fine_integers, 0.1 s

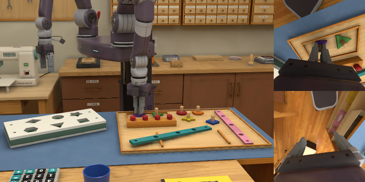R 323 -132 167, 0 0 -100, 0 100 0, 94. L 118 382 35, -1 -1 -100, -51 86 0, 13. Base. Camera 925 1455 501, -57 -77 -27, -80 60 0
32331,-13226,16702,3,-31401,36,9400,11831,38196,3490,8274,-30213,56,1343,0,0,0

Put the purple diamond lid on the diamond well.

32329,-13240,16703,2,-31408,18,9400,11825,38210,3951,8276,-30221,48,0,-2,0,2
